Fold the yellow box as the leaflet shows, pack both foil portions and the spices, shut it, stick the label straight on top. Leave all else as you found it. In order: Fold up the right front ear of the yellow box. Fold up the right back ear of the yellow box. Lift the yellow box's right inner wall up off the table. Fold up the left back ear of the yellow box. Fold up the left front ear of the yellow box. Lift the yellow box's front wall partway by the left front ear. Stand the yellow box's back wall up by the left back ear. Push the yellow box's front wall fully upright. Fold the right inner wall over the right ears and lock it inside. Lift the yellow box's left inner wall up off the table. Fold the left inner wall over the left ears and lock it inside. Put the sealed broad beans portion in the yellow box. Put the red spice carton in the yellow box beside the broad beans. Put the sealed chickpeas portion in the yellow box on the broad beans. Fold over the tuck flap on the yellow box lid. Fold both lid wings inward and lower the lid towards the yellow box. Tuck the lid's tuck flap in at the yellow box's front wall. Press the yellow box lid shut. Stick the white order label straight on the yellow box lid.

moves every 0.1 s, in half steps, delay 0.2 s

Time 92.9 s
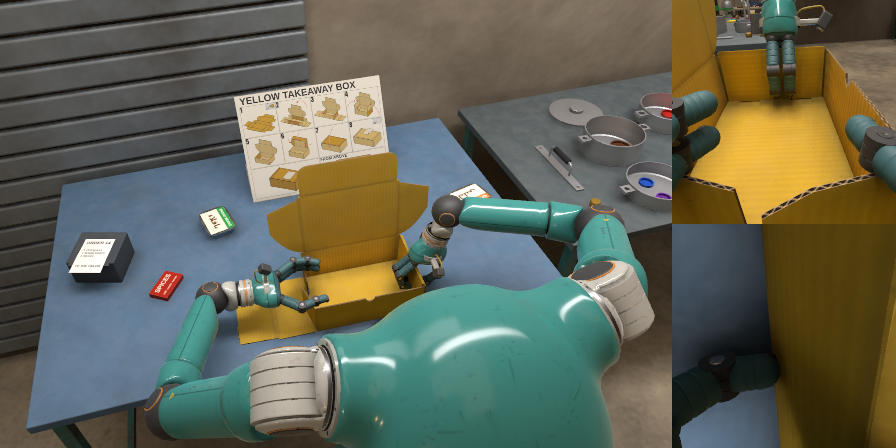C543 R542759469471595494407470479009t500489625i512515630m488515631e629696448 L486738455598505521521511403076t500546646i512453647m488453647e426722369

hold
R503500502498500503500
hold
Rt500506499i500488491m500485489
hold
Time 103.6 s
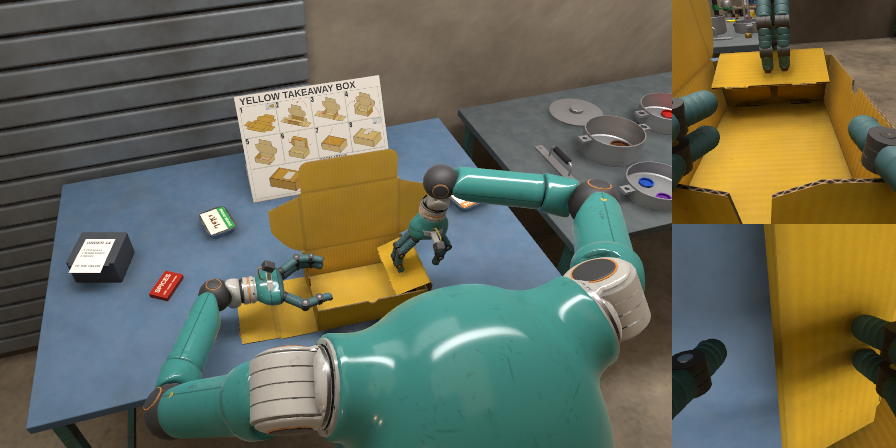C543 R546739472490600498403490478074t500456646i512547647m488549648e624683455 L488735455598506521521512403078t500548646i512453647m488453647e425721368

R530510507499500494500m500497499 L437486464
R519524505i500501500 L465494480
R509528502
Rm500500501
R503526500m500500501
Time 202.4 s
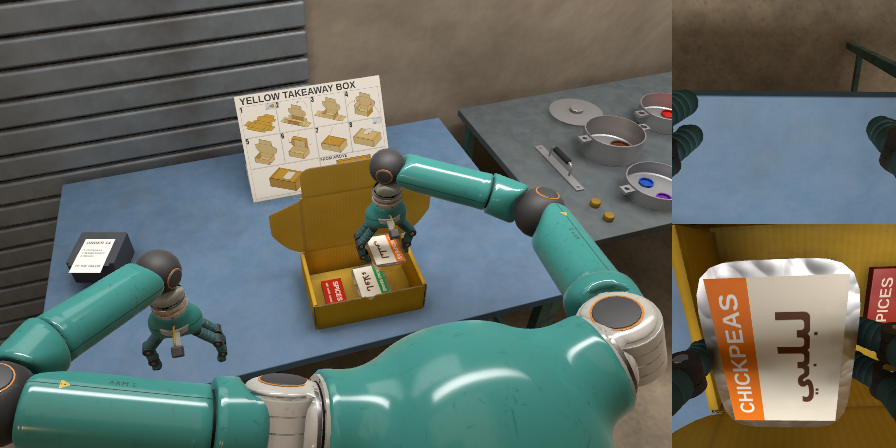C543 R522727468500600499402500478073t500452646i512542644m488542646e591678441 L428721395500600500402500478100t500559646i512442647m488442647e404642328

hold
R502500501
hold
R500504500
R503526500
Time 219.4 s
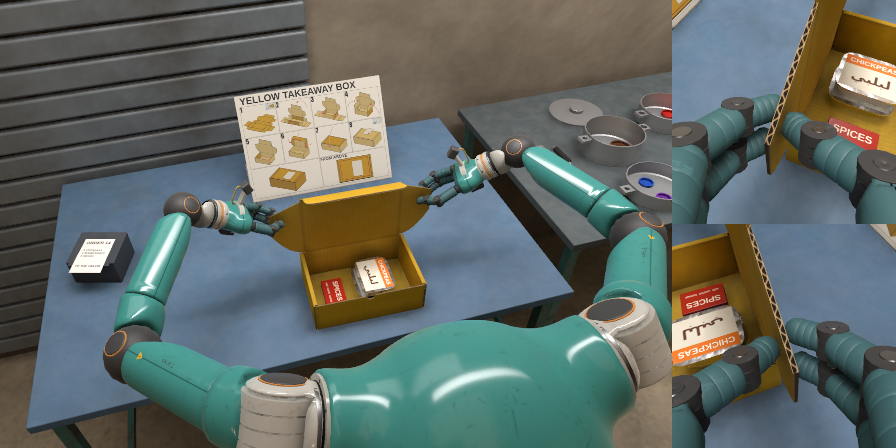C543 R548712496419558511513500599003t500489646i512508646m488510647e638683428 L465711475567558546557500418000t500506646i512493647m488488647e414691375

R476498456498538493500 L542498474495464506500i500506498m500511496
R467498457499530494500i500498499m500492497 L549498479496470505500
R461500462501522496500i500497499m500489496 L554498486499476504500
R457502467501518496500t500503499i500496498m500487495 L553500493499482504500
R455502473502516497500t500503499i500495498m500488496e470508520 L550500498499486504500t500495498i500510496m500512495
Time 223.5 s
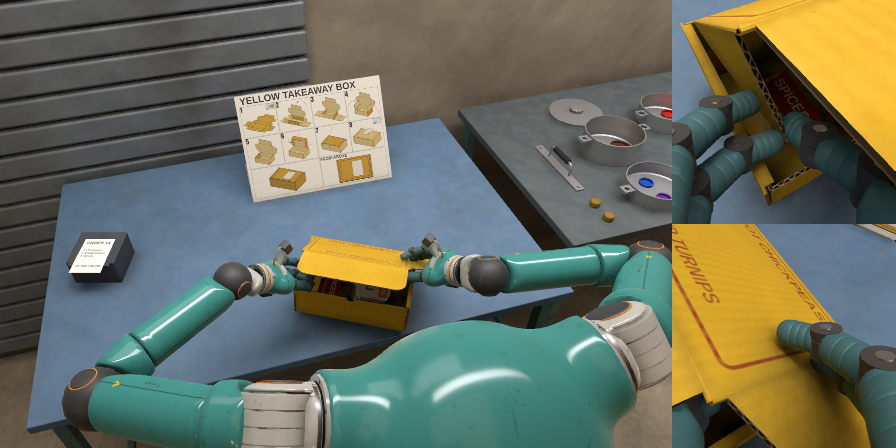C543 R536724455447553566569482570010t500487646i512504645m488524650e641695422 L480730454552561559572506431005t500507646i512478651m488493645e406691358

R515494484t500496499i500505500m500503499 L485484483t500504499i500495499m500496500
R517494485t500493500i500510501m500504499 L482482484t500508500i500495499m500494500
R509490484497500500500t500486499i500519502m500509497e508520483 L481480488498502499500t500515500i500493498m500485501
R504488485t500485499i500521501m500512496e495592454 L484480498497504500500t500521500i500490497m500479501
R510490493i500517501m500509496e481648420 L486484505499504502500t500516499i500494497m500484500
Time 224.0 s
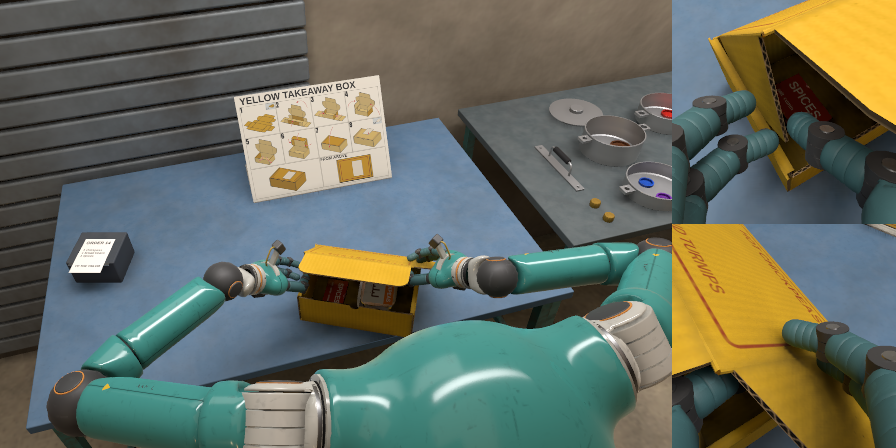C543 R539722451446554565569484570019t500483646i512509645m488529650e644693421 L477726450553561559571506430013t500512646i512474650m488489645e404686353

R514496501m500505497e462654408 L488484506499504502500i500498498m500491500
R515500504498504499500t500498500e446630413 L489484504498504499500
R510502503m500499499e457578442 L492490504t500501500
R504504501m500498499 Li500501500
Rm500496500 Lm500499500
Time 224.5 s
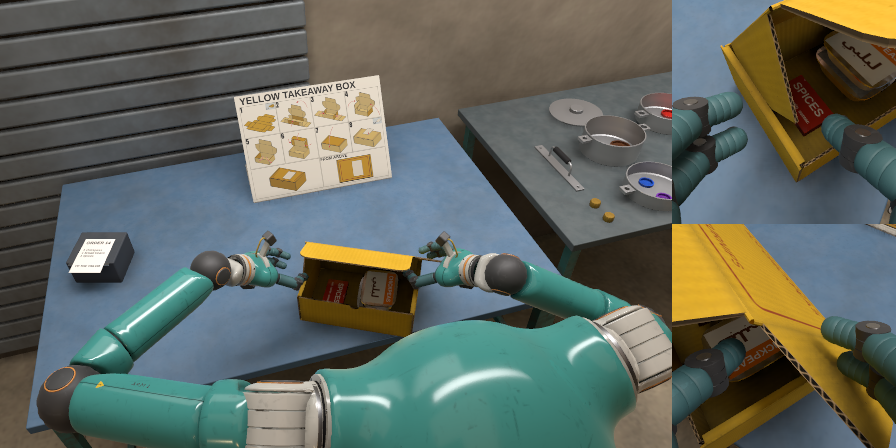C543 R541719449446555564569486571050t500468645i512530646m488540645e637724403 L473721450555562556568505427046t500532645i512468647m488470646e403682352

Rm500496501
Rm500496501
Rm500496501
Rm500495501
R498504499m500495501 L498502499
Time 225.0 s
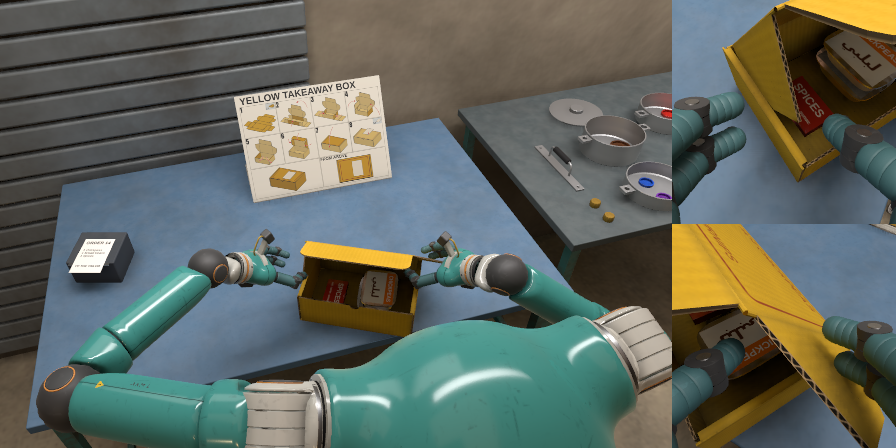C543 R542719450447555565570485570050t500468645i512530647m488538645e635727400 L473720450555562556568505427046t500532645i512469647m488469646e403682352

Rm500495501
hold
Rm500495500 L500502500
hold
R500498507496498502500 L493502500
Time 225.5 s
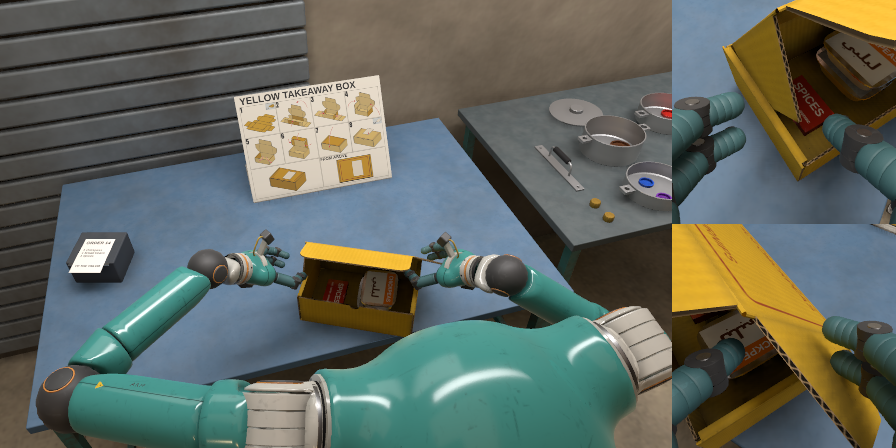C543 R542720449447555565570485570049t500468645i512530647m488536647e635727399 L473720450555562556568505427046t500532645i512469647m488469646e403682352

R507488520489490504500 L474500501
R517480533485482506500 L456498502
R525474537482476507500m500500499 L450494500
R541474526484472505500m500502500 L449488501
R562478505488466499500m500502500 L447482500
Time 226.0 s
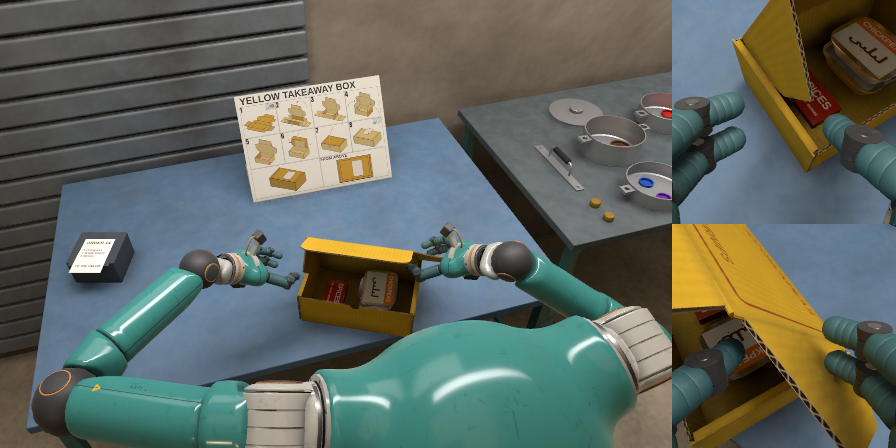C543 R542718452443557559566490574047t500468645i512530647m488532647e639723402 L469720450555562556568505427046t500532645i512469647m488469646e402681350

R575484484492464494500m500499500 L448478498
R578486477495464494500m500498500 L451478498
R576492473496460492500 L457482500500500503500
R571498463495456486500 L466486499
R547510448497454480500 L477490500500500500500
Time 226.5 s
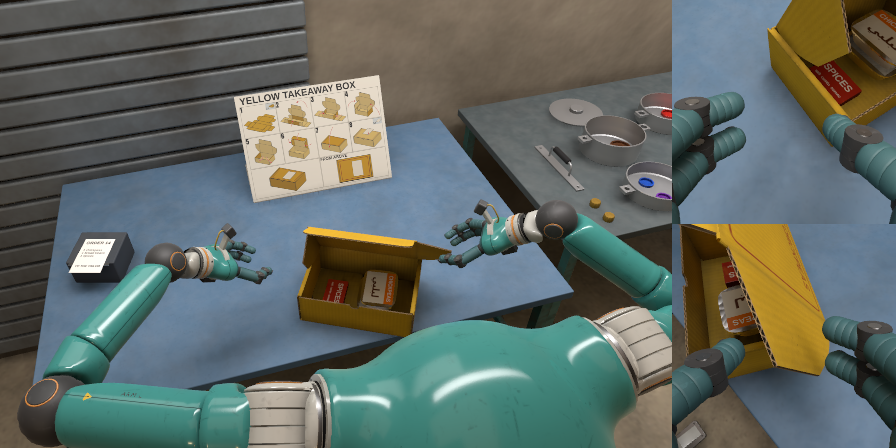C543 R559712453429563531539499592047t500468645i512530647m488532646e658706398 L454715450556561556568505427046t500532645i512469647m488469646e401678345

R509528432499452474500
R478544423499454469500e482490537 L497500500
R465548420500456467500e468498551
R457550424501462468500
R448552430502472474500
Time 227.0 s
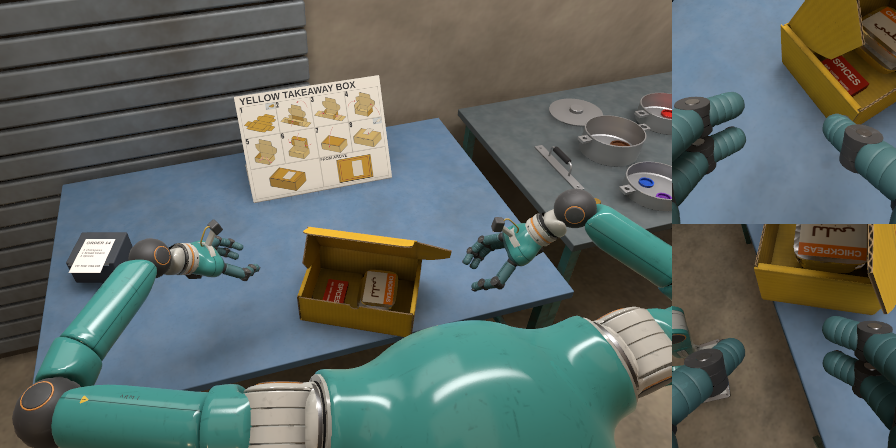C543 R568716439434575503502498600046t500468645i512531647m488531646e663698397 L449713450555562556568505427046t500532645i512469647m488469646e400676344

R436550439501482483500
R426550449500494490500
R422548458
R419548461501504498500
R418548462500506497500
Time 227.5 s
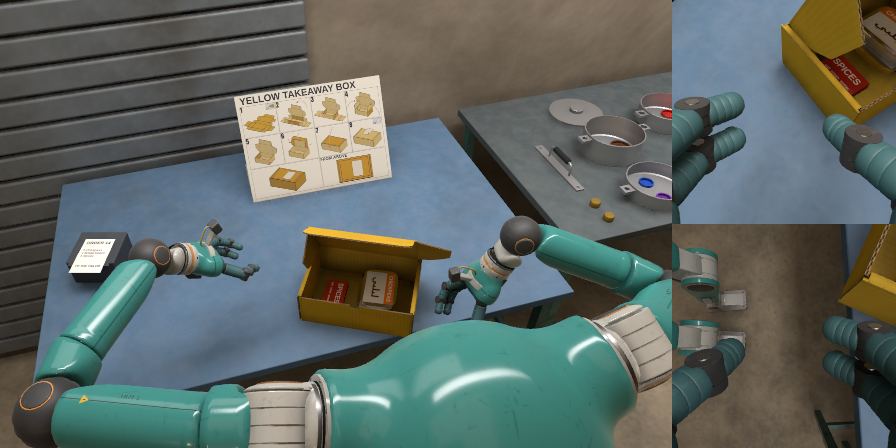C543 R555730420455588488475500597046t500468645i512531647m488531646e648704411 L448713450555562556568505427046t500532645i512469647m488469646e400676344

R420546466500506497500
R430544477
R450538497
R468530509500502500500
R480522513
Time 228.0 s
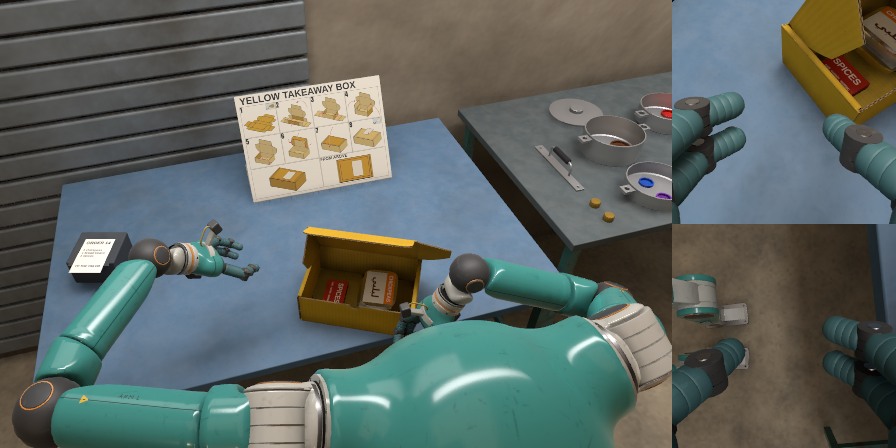C543 R533743411457590490479500598046t500468645i512531647m488531646e626718416 L448713450555562556568505427046t500532645i512469647m488469646e400676344

R489514511
R495506506
R499502502
hold
hold
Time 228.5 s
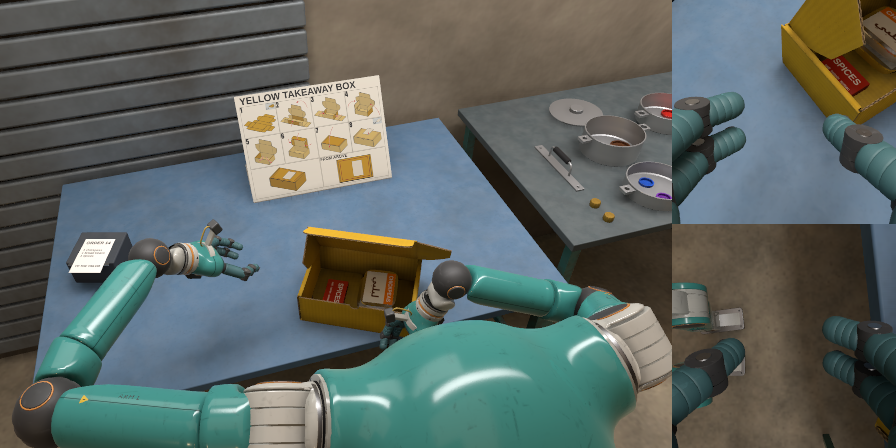C543 R526750413457590491480500598046t500468645i512531647m488531646e622720416 L448713450555562556568505427046t500532645i512469647m488469646e400676344

hold
hold
R502498501
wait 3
R503500515
R506500532
R510500540
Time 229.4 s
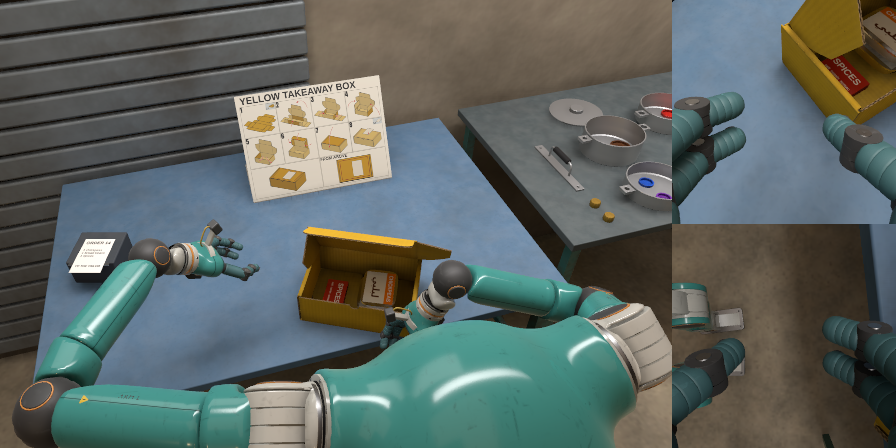C543 R526750413457590491480500598046t500468645i512531647m488531646e622720416 L448713450555562556568505427046t500532645i512469647m488469646e400677344

R510500543
R509500544
R508500546
R506500545
R504500544m500502500
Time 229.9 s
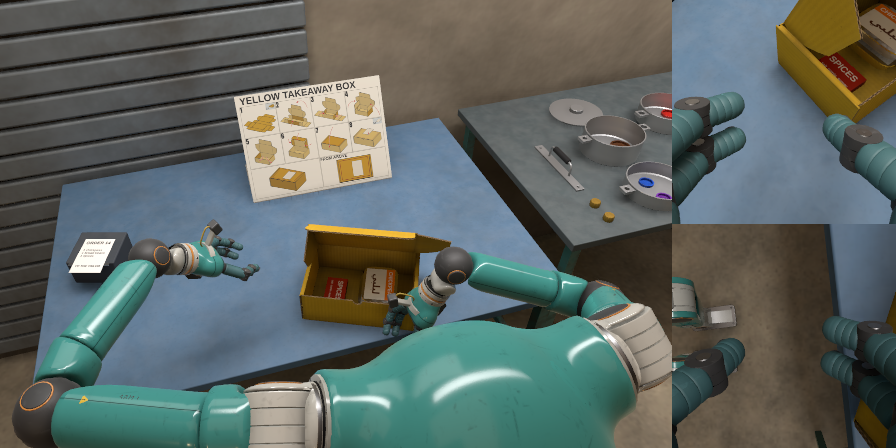C543 R528749423457590491480500598046t500468645i512531647m488530646e624717418 L448713450555562556568505427046t500532645i512469647m488469646e400676344

R504500538
R503500530
R502500524
R500502520m500502500
R499502512m500503500
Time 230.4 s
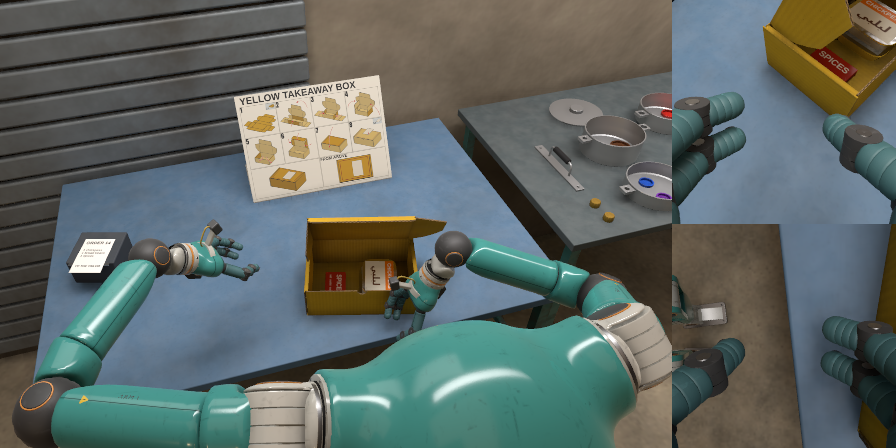C543 R530749433457590491480500598046t500468645i512531647m488530646e625714420 L448713450555562556568505427046t500532645i512469647m488469646e400676344

R499500504
hold
hold
R518480486 L516508499499498502500
R539460475503500502500 L532516497497496500500e499490504
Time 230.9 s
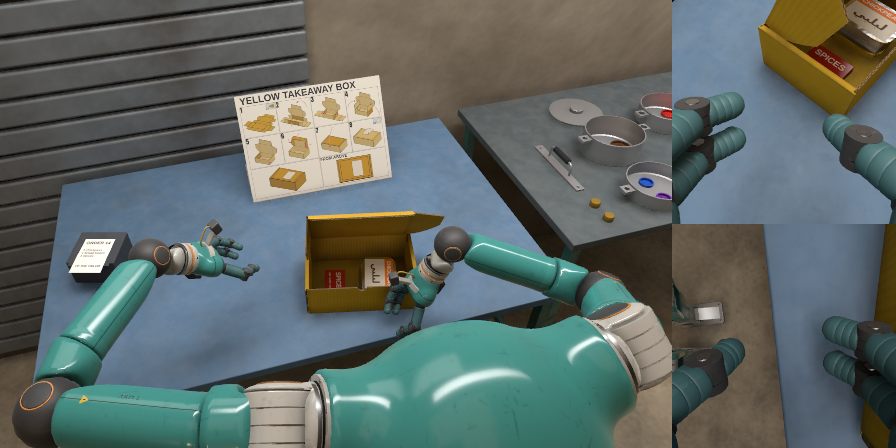C543 R530749436457590491480500598047t500468645i512531647m488532646e625714420 L448713450555562556568505427046t500532645i512469647m488469646e400676344

R564448486507502510500m500499500 L544522496497494500500e501494508
R581444509513506520500 L546526495497494500500
R592442525516508522500 L548526496497494500500
R593446533516508525500m500499500 L551528496496494502500
R591446539519508527500e600466415 L548522499498494503500
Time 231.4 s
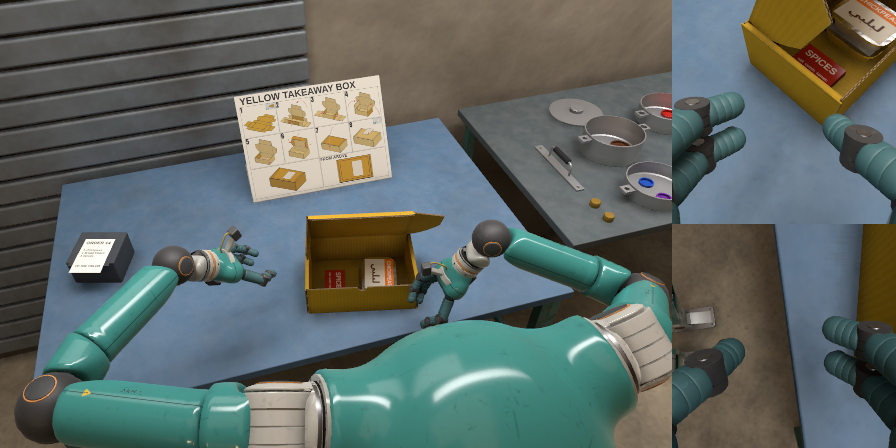C543 R545737435448585499484491598047t500468645i512531647m488532646e640709414 L458718449552563557571504430046t500532645i512469647m488469646e401676346

R588448547521508529500e582472412 L546520502497494500500
R574452564520508530500 L541518509
R558456582520510530500 L536514512
R541466597521510529500 L531512516499498502500
R528472605521510529500 L528508516
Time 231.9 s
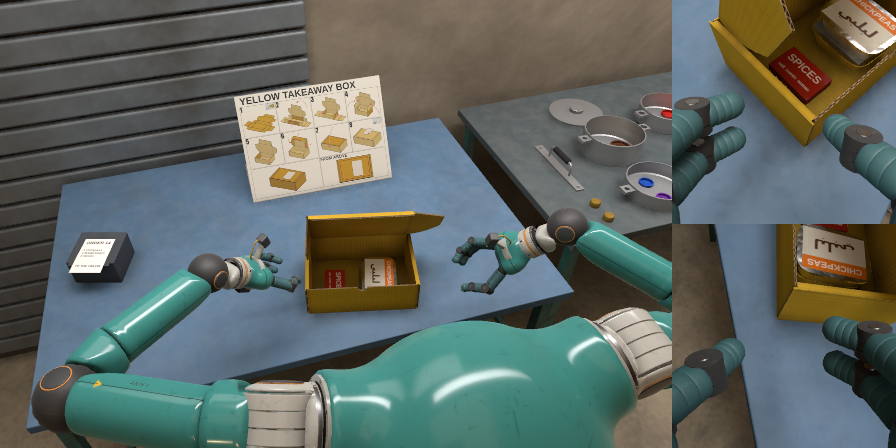C543 R567722449429568518496470595046t500468645i512531647m488531646e664701393 L470724450549565558574503433046t500532645i512469647m488469646e402680351

R521474604519510527500 L523506515
R515478599518508526500 L519506515
R492490577514506518500 L517504513
R468502551509504512500 L516504512
R462508526 L511502509
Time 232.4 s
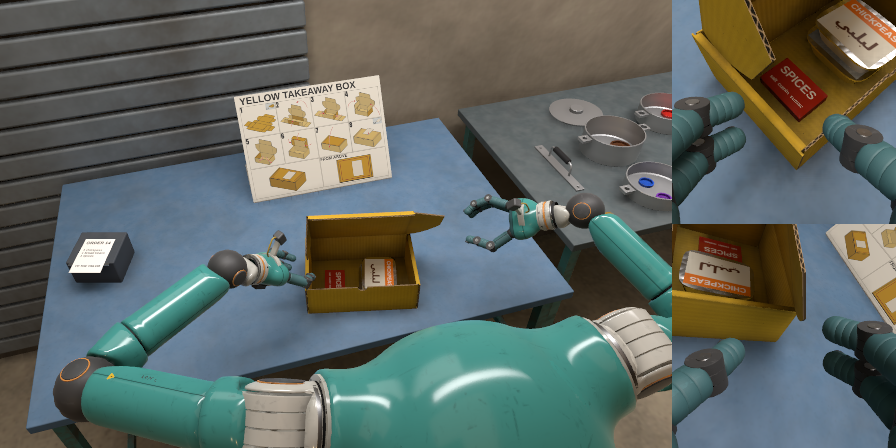C543 R573715476416543534513455588046t500468645i512531647m488531646e659709393 L477726454548566558575504434046t500532645i512469647m488469646e405686358

R469510511502502501500 L510502507
R483506502 L506502505
hold
hold
hold
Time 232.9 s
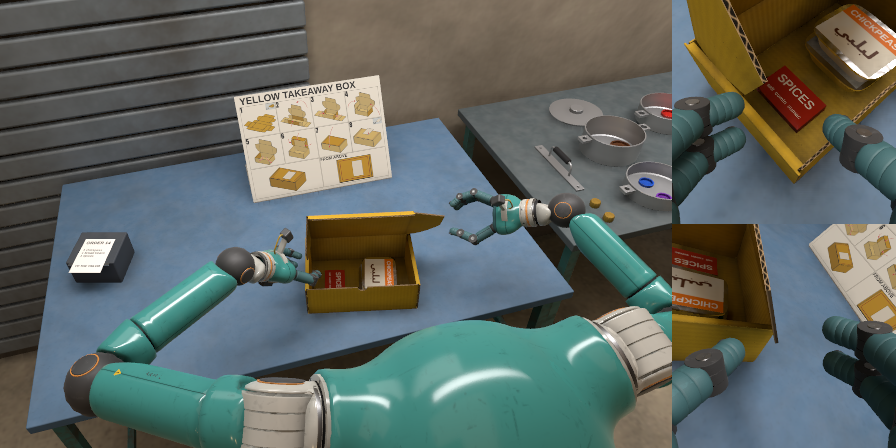C543 R566716482416539537516453587046t500468645i512531647m488531646e652714398 L479727456548566558575504434046t500532645i512469647m488469646e407688362

R483500499t500504500i500496500m500496500 L501494516t500496500i500504500m500504500
R467500497503498500500t500505500i500495500m500495500 L500486530t500495500i500505500
R457498497t500505500i500495500m500495500 L501484538t500495500i500505500m500504500
R457496497t500505500i500495500m500495500 L501484538t500495500i500505500m500504500
R462498496503500500500t500505500i500495500m500495500 L502486534t500495500i500505500m500504500
R472498497t500505500i500495500m500495500 L501488526t500495500i500505500m500504500e507492520
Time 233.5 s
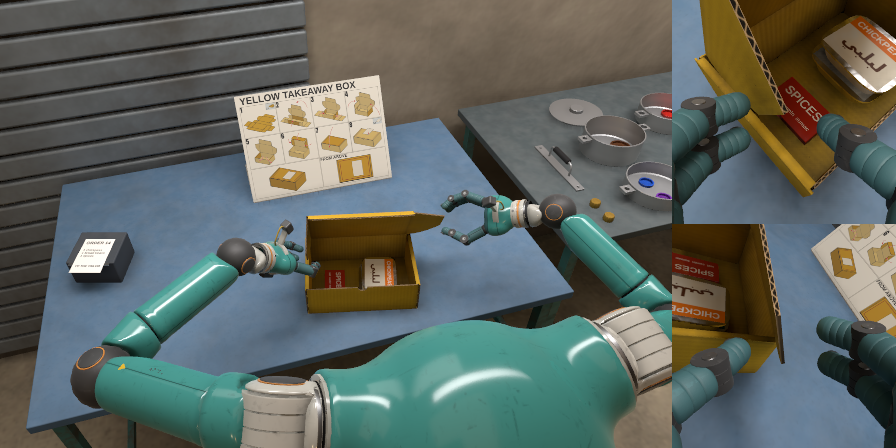C543 R560716481415539537515452586038t500472645i512526646m488527646e650714400 L480724461548566558575504434038t500528645i512473647m488472646e409688366

R486498499t500505500i500495500m500495500 L500494513t500495500i500505500m500504500
R496500499t500505500i500495500m500495500 L499496504t500495500i500505500m500504500
Rt500505500i500495500m500495500 Lt500495500i500505500m500504500
Rt500505500i500495500m500495500 Lt500495500i500505500m500504500
Rt500505500i500495500m500495500 Lt500495500i500501500m500504500
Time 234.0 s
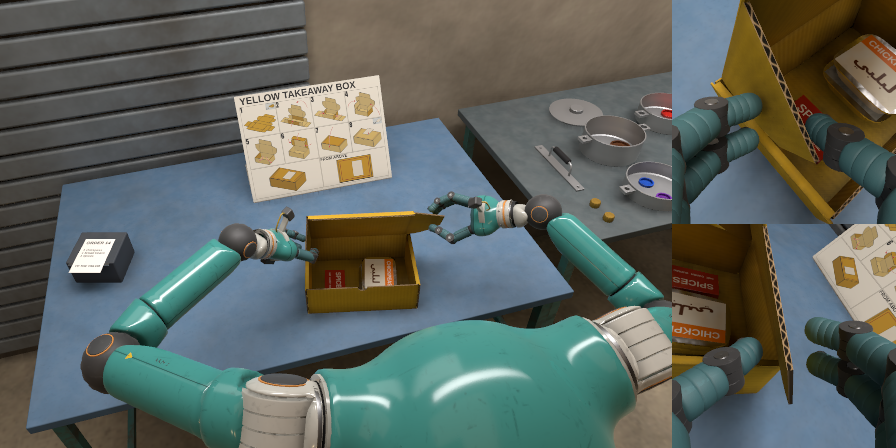C543 R554716481415539537515451586024t500479645i512520647m488520646e647715402 L480722467548566558575504434025t500521645i512480647m488478646e410687370

Rt500505500i500495500m500495500 Lt500495500m500504500
R500500500t500505500i500495500m500495500 Lt500495500m500504500
Rt500505500i500495500m500495500 Lt500501500m500504500
Rt500505500i500495500m500495500 Lt500501500m500504500
Rt500505500i500495500m500495500 Lm500504500
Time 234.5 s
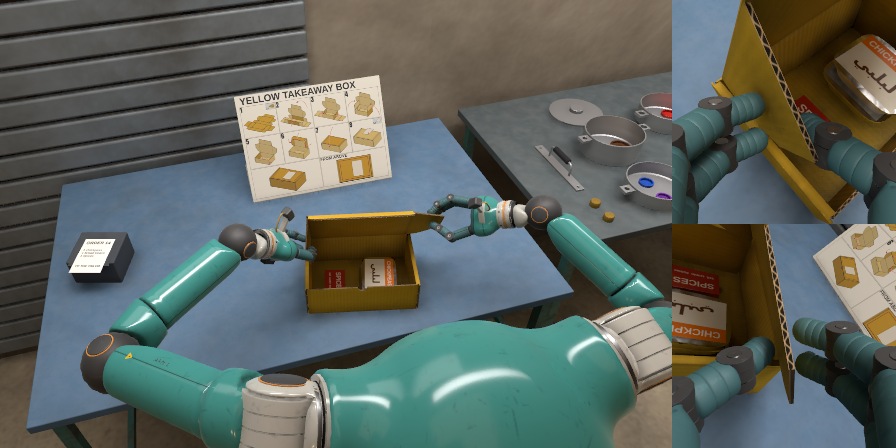C543 R554716481415539537515451586010t500487645i512513647m488513647e647715402 L480722467548566558575504434015t500514646i512480647m488484646e410687370

Rt500505500i500495500m500495500 Lm500504500
Rt500501499i500499499m500499499 Lm500504501
Rt500504498i500497498m500497498 Lm500504501
R499498504494502501500t500507496i500495497m500495497 L499496504m500505500
R500496507489504501500t500508496i500494497m500494497 L500492510m500506500
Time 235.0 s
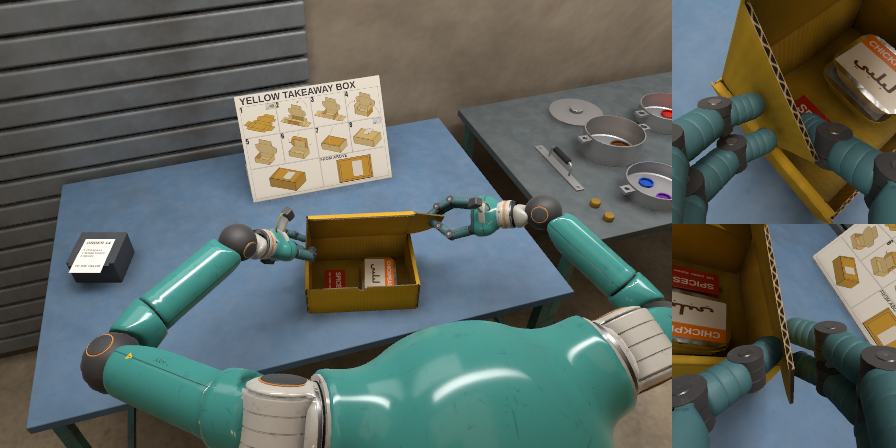C543 R554716481415539537515451586000t500491646i512508647m488509647e647715402 L480722467548566558575504434013t500515646i512480647m488489647e410687370

R500494510484506501500m500493498 L499486514t500496499i500504499m500502499
R499492512480508500500 L499484514t500493497i500506498m500503497
R498492509480512500500i500495498 L498484516501502498500t500495498i500504499m500502498
R496494505479520501500m500493497 L495486516i500504499m500503498
R493496500479524501500 L493486515504504498500i500504499m500504499
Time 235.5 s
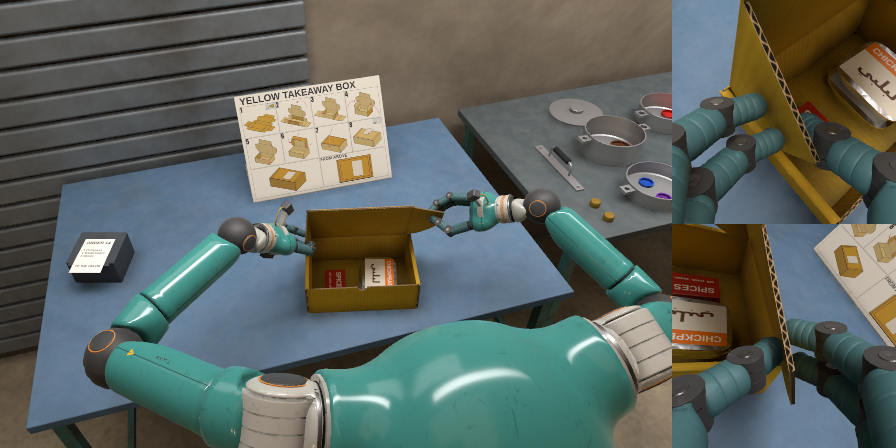C543 R554715483417542536519461590000t500492645i512507646m488509647e647713406 L480719469548566558575504434008t500512645i512482647m488493647e411686372

R492498497480526500500 L491486516506506499500t500497500
R491498496481528498500 L491488516504506498500
R489498494481526498500 L491488516502504497500t500496499i500503499m500504499
R484498491480524500500 L488492516501504498500t500496498i500504499m500505498
R482496491480524500500 L485492516503506500500t500495497m500506497
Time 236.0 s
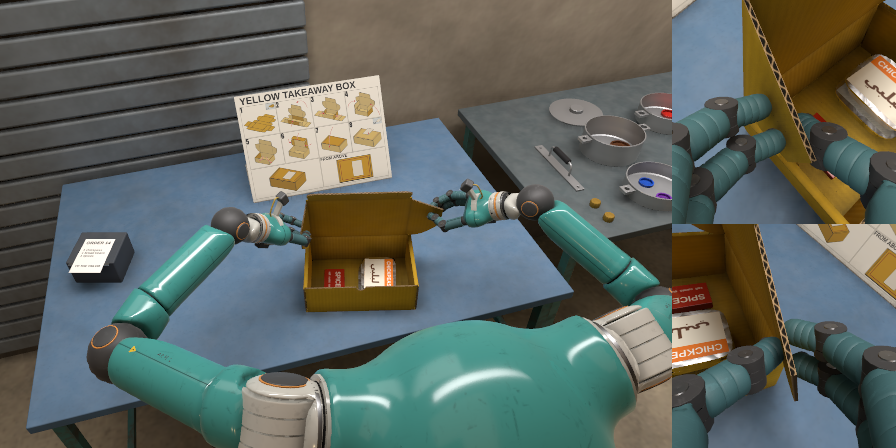C543 R553714483426550545539478589000t500492645i512507646m488510647e646711408 L478716474551563558572505431004t500511645i512485646m488494646e412686374

R482496491481522498500 L486492515501506498500i500503499
R485498493484518498500t500506498i500496499m500490496 L487492513501506498500t500494498i500504499m500506498
R488498493488514499500 L491494511
R491500496491510498500 L495494506
R492500497494506498500 L498496503
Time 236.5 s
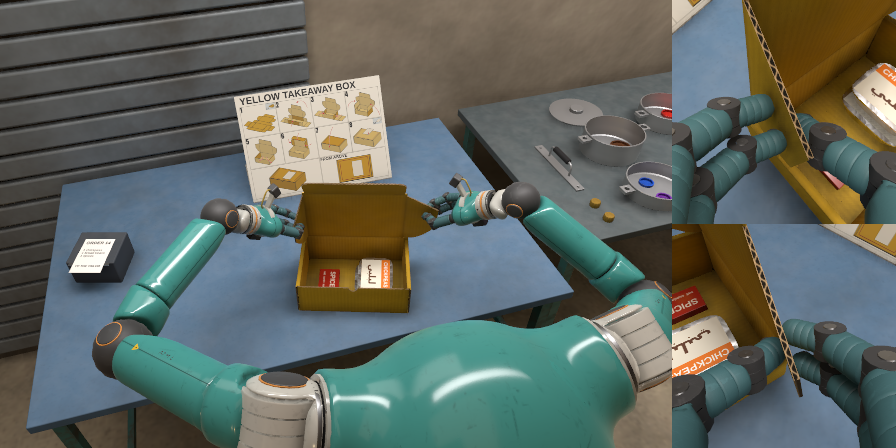C543 R550713482436558550556491582000t500493644i512507646m488511647e641711412 L475714477555562556569504428003t500510644i512486646m488495645e413686376

R497500498497502500500
Ri500497499m500488495
R498502499 L501500498
L503500500500502500500
R494500501496500505500 L510500497496504502500
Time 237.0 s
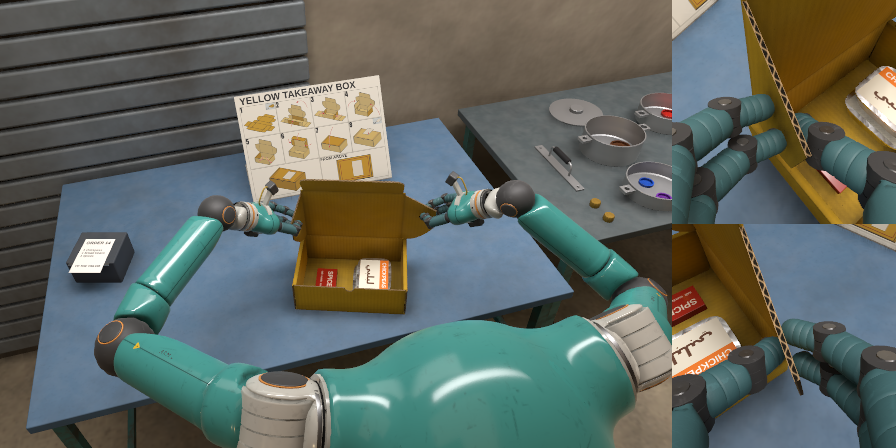C543 R549713481439561551562495579000t500493645i512506646m488511647e639711414 L473713479555562556569505427002t500510645i512486646m488495646e414686377

R493500502494498508500 L520498497492504504500
R489500504495496506500 L528500493492496504500
R486502505496494502500 L533500490498490503500
R480502503498492499500t500505498m500489496 L533500490499492502500
R477502500497492498500 L529500495500494500500e502492504
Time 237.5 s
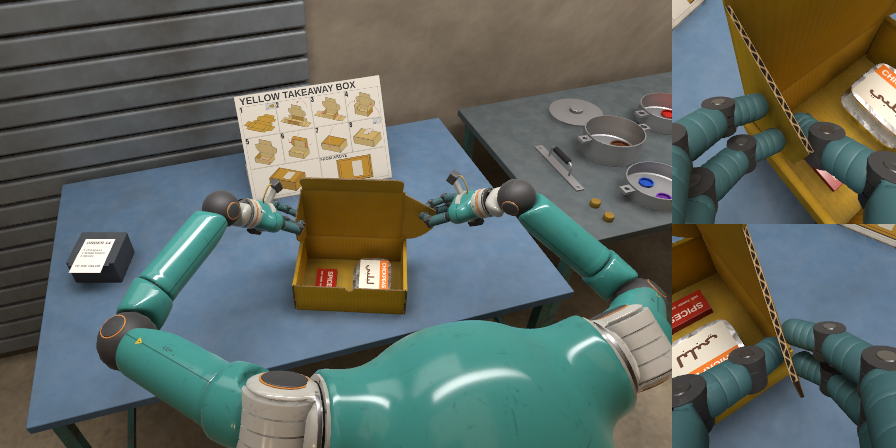C543 R548713482437560549561499580000t500493645i512507646m488511647e639712413 L476713479553565554569504428006t500510645i512482647m488493647e415685379

R474502495495498496500m500488495 L522500494500496500500
R469500489495506496500 L516500492501496498500
R464500488498508496500 L512500491500494497500
R462498491500506497500i500494498m500490496 L512498491498494499500
R461498495501504498500 L513498493500496500500
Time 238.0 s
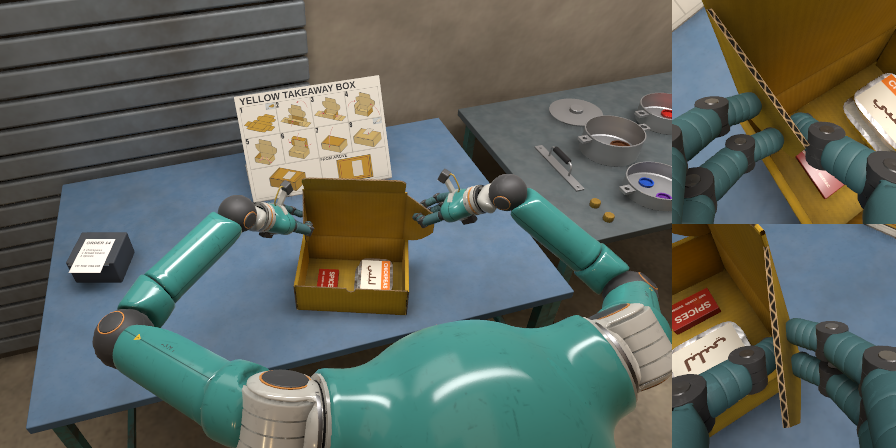C543 R544713481438564546560500580000t500493644i512508646m488510646e635710417 L479713477546566560576505436008t500510645i512479647m488493647e414683378

R462498496501500498500m500494497 L514498491501496498500
R465500496501496498500m500496498 L516498489501498498500
R471500498 L516498492498502499500
L516500495498504499500
L518500496501506498500
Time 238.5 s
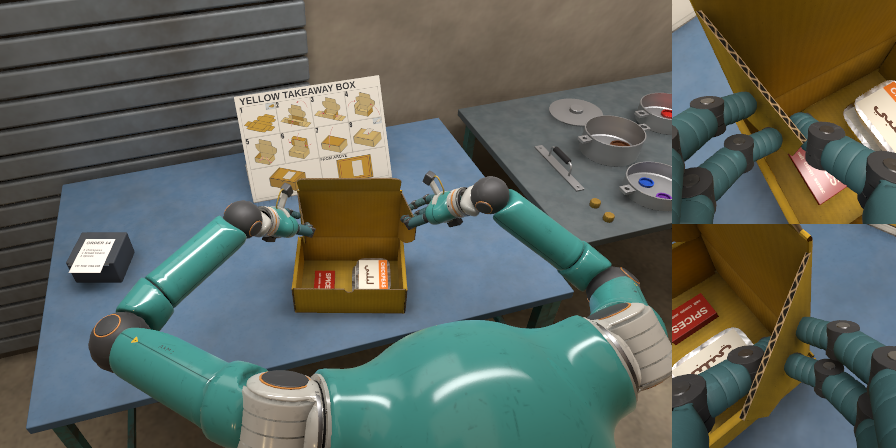C543 R538713480442565549563498577002t500492645i512515648m488507645e629711420 L478713476540566564582505443009t500510645i512476648m488492647e413683377

hold
Ri500486496
L517500498500512497500
R490500500500504503500 L508502499500524497500
R494498501499512504500 L497502500500536497500
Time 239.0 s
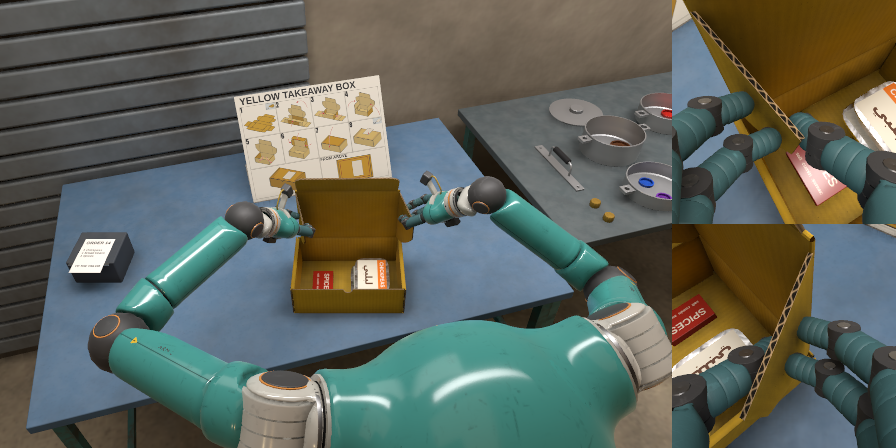C543 R537713480443566549563497577002t500492645i512515648m488507645e628711421 L478713475538566565583505445010t500510645i512474648m488491648e413683376

R502498504499506504500 L489502501500532497500
R511498509499494504500m500497499 L483502499500520497500
R516498509500486503500i500487495 L481502498500512497500
R513498510500484503500i500487495m500496499 L481502498500510497500
R508498506 L486500499
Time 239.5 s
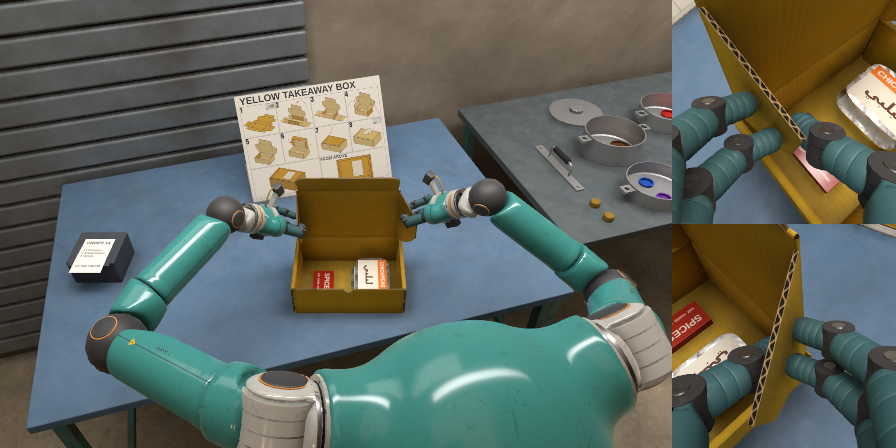C543 R538713481444564552568499574000t500492645i512512648m488507645e629712419 L475713475550566557573504432010t500511645i512476648m488492647e412682376

R503498502502496501500i500491496 Lt500493497
Li500506498
hold
hold
Rt500504498i500495498m500496499
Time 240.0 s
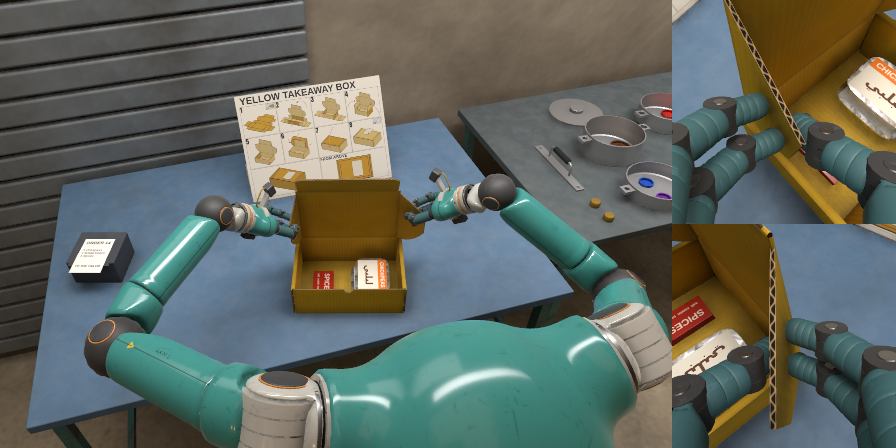C543 R540713483439563547561500579000t500492645i512508647m488508646e632711419 L472713475553565554569503428004t500510645i512483647m488493647e412683375

Rt500501500i500499500m500499500
Rt500499500i500501500m500501500
R498500499t500498500i500502500m500503500
Rt500496500i500503500m500504500
Rt500494500i500506500m500505500
Rt500493500i500507500m500508500 Lt500494497i500503499
Rm500507500 Lt500496498i500501499m500506497
Ri500503500m500504500
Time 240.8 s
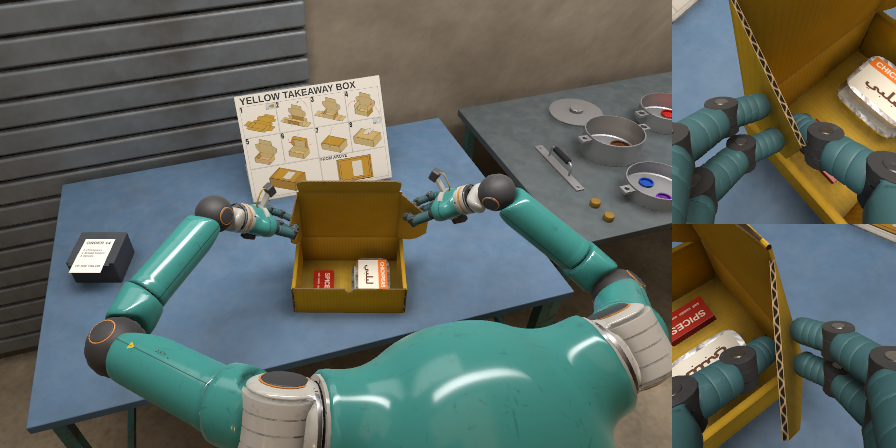C543 R540713483439563547561500579008t500488646i512512647m488513646e632711419 L472713475553565554569503428004t500509645i512484647m488493647e412683375

Rm500499500
R504500498m500498500 Li500502500
R512500491
R519500485
R522500481e528496486
R519502482
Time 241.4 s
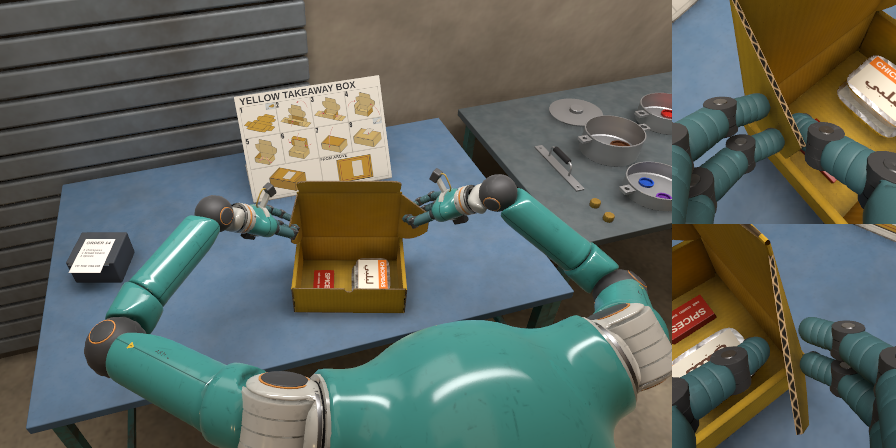C543 R541713482439563547561500579017t500483645i512517647m488517646e633711418 L472713475553565554569503428004t500510645i512484646m488493647e412683375

R510502490
hold
hold
Rt500505500i500494500m500495500
hold
